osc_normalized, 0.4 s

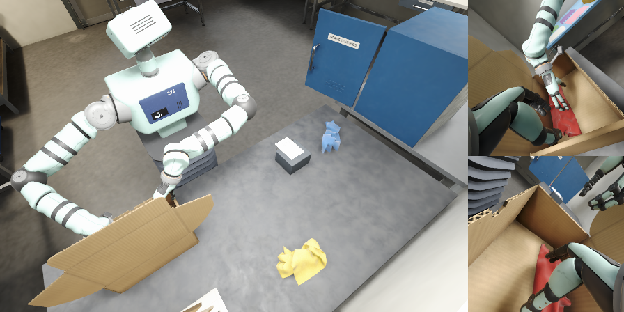R 420 -308 56, 0 1 -100, 31 95 1, 81, tips 12 -10 103, 18 87 105, 4 88 105. L 416 -182 187, 0 0 -100, -31 95 0, 35, tips 12 -16 104, 18 -63 105, 3 -63 105. Base. Camera 884 -138 925, -54 28 -79, 54 84 -7

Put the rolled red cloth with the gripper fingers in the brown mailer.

[-0.061, 0.040, -0.099, -0.002, -0.008, 0.386, -1.00, 0.000, 0.000, 0.000, 0.000, 0.000, 0.000, 0.000, 0.000, 0.000, 0.000, 0.000, 0.000, 0.000, 0.000, 0.000, 0.13, 0.000, 0.000, 0.000, 0.000, 0.000, 0.000, 0.000, 0.000, 0.000, 0.000, 0.000, 0.000]
